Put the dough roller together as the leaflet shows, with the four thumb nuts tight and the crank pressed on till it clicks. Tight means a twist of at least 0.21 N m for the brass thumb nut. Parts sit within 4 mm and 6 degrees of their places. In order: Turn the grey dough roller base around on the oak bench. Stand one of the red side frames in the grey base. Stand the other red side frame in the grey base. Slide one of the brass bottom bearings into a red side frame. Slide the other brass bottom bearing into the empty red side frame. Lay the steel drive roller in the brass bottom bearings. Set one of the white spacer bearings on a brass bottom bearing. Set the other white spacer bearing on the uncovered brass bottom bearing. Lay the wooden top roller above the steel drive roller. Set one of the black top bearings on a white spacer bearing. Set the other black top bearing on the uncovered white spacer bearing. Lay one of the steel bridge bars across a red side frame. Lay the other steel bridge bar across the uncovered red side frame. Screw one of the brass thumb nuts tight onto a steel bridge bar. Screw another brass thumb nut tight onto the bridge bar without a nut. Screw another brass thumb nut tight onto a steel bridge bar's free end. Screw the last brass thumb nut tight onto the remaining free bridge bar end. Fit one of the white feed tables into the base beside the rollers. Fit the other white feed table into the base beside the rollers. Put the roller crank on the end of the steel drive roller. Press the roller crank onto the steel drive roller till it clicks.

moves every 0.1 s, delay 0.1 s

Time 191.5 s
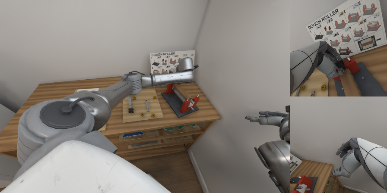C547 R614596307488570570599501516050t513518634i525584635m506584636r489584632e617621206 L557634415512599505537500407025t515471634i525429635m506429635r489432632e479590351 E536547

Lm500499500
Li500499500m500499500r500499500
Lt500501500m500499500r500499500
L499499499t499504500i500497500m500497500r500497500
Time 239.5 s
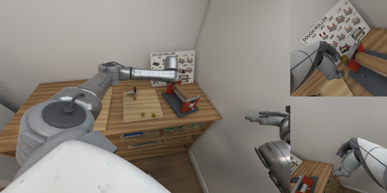C547 R614596306488571570599501516050t513518634i525584635m506584636r489584632e619621206 L542631408500600501488501401041t514478634i526421635m507421635r489456571e452580358 E536547

L542499505
L519499519
L481498521i500501500e491493503
L457498511e466494504
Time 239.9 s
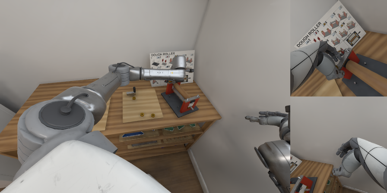C547 R613597307488570570599501516050t513518634i525584635m506584636r489584632e616621207 L551631412499600500488500401040t514478634i526422635m507421635r489456571e462581358 E536547

L460499492i500499500
L483499477
L519499476
L543499486
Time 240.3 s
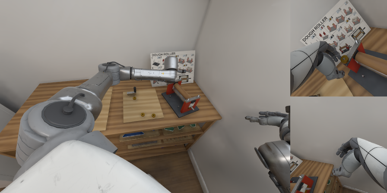C547 R614596306488571570599501516050t513518634i525584635m506584636r489584632e619621206 L542631408500600501488501401041t514478634i526421635m507421635r489456571e452580358 E536547

L541499505
L519499519i500504500
L481498521e491494503
L457498511e467495504
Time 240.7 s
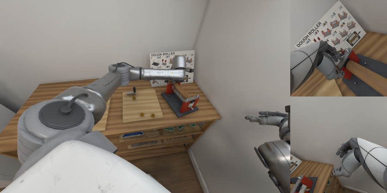C547 R613597307488570570599501516050t513518634i525584635m506584636r489584632e616621206 L551631412499600500488500401041t514478634i525421635m507421635r489456571e462581357 E536547

L460499492e464499501
L483499476
L520499475
L544499487
